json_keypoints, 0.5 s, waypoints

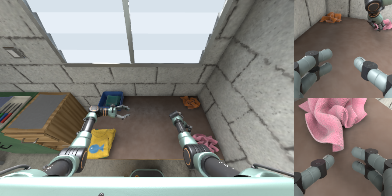R 416 -345 43, -33 -59 -74, -83 55 -6, 26, tips 0 -22 146, 12 21 147, -12 21 146. L 541 153 191, 20 -92 -34, -98 -21 0, 32, tips 0 25 146, 12 -24 146, -12 -24 146. Base. Head 0 50. Camera 131 1 858, 64 0 -77, 0 -100 0
{"right": {"points": [455.2, -274.3, 131.5, 434.7, -357.5, 44.3, 396.5, -332.3, 41.4], "thumb": [0.0, -21.8, 145.6], "index": [11.5, 20.9, 146.9], "middle": [-11.5, 21.3, 146.2]}, "left": {"points": [517.4, 263.5, 231.5, 515.5, 147.7, 190.6, 566.5, 158.7, 190.6], "thumb": [0.0, 25.3, 145.6], "index": [11.5, -23.9, 146.3], "middle": [-11.5, -24.0, 146.5]}, "base": [0.0, 0.0, 0.000], "head": [0.001, 0.874]}

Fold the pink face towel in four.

{"right": {"points": [456.9, -273.8, 126.3, 436.8, -356.9, 39.0, 396.8, -334.5, 38.9], "thumb": [0.0, -22.2, 144.8], "index": [11.5, 20.6, 147.2], "middle": [-11.5, 22.3, 146.2]}, "left": {"points": [517.5, 263.2, 231.8, 515.5, 147.5, 190.6, 566.7, 158.6, 190.5], "thumb": [0.0, 25.4, 145.6], "index": [11.5, -23.9, 146.1], "middle": [-11.5, -23.6, 146.4]}, "base": [0.1, 0.0, 0.000], "head": [0.001, 0.872]}
